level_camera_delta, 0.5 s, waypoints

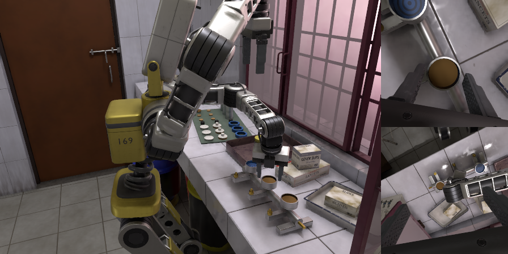R 162 182 832, 0 100 0, -12 0 99, 110. L 250 582 903, 8 97 23, 94 0 -33, 57. Base. Camera 1506, -1 40 92, 100 4 0

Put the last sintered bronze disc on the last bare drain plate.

R500500500 L449488693500500500500 B500500500
